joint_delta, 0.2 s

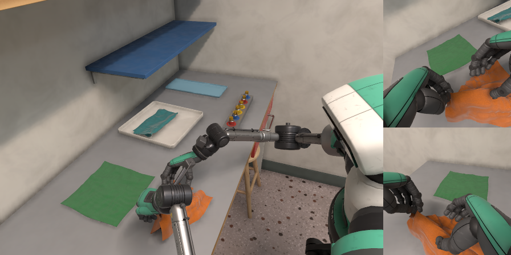R joints 67 33 -48 105 52 -66 66, 593 4 112, -4 60 -80, 100 3 -2, 47, tips 15 16 124, 21 78 125, 4 77 125, -13 78 121, -27 81 109. L joints 77 43 -54 107 55 -75 55, 598 91 114, -1 -29 -96, -100 7 -1, 0, tips 14 -52 119, 22 -59 125, 4 -56 125, -12 -52 122, -28 -54 109. Torso joints 151. Base. Camera 277 526 760, 35 -75 -56, -92 -40 -5

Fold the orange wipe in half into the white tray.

R494496501500495509506498t500501500i500499500m500501500r500500500l500499500 Lt508467474i498529485m501514493r500500500l500499500 B500500500
